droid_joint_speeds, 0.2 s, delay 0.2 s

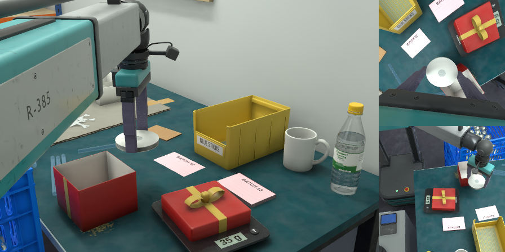R joints -47 89 274 0 -89 92, 589 584 135, 0 0 -100, -70 -71 0, 99. Torso joints 650. Camera 133 -193 527, 57 73 -38, 79 -62 0

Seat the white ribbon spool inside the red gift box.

[-0.19, -0.01, -0.151, 0.00, 0.01, 0.19, 0.26, 0.000]
